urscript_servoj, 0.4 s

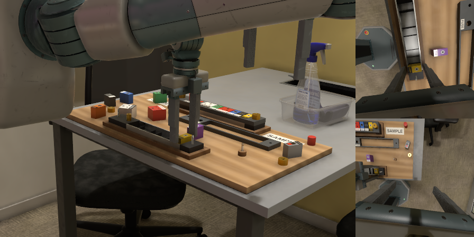R joints 113 59 -92 120 -71 99 -117, 483 -310 289, 0 0 -100, 0 -100 0, 128. L joints 86 12 -96 112 84 -85 17, 467 -38 61, 0 0 -100, 99 12 0, 60. Torso joints 624. Camera -300 -988 497, 59 75 -30, 79 -61 2
servoj([1.9753, 1.0249, -1.6098, 2.1002, -1.2347, 1.7275, -2.0432]) # right
rq_move(0) # right
servoj([1.5020, 0.2138, -1.6840, 1.9628, 1.4588, -1.4790, 0.3049]) # left
rq_move(136) # left
set_torso([0.624])

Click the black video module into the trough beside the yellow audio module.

servoj([1.9777, 1.0227, -1.6088, 2.0982, -1.2320, 1.7298, -2.0425]) # right
servoj([1.5632, 0.2969, -1.6555, 2.0251, 1.5243, -1.4957, 0.3488]) # left
set_torso([0.622])
